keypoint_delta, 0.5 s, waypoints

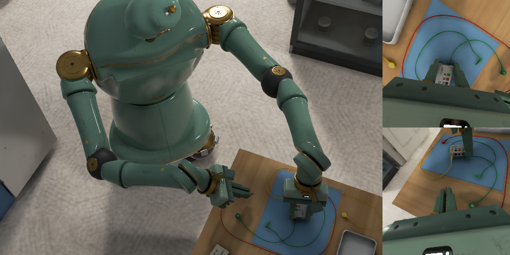R 78 1220 600, 76 64 7, 12 -4 -99, 4. L 223 1226 527, -6 96 -28, -99 -2 14, 34. Camera 1250, -5 82 56, 100 6 0

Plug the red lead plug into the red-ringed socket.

R541478521499500420492489431 L499492516528492471460491481
